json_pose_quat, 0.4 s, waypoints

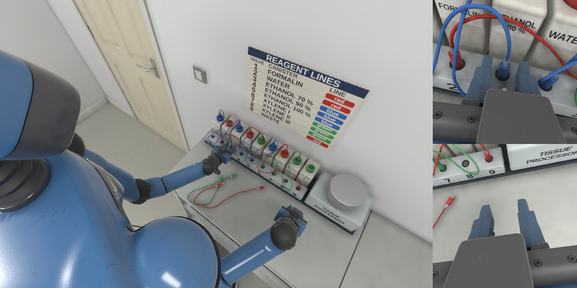R 466 -330 206, 67 0 -74, 0 -100 0, 34. L 635 100 81, 91 8 -41, 9 -100 0, 33. Base. Camera 107 -301 1065, 41 39 -82, 62 -78 -6
{"right": {"position": [0.466, -0.330, 0.206], "rotation": [0.001, 0.933, 0.000, 0.359], "gripper": 0.034}, "left": {"position": [0.635, 0.100, 0.081], "rotation": [0.025, -0.838, -0.037, -0.544], "gripper": 0.033}, "base": [0.000, 0.000, 0.000]}

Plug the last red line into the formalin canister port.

{"right": {"position": [0.476, -0.309, 0.191], "rotation": [0.065, 0.931, 0.133, 0.332], "gripper": 0.037}, "left": {"position": [0.602, 0.098, 0.117], "rotation": [0.024, -0.839, -0.037, -0.543]}}
